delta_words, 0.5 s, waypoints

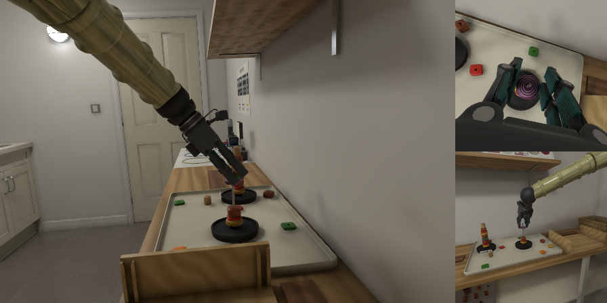R 8 176 705, 61 79 7, 11 0 -99, 40. Camera 343, -1 17 98, 100 5 0

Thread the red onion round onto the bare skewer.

R down 60 near 1 tipaway 0 close 2
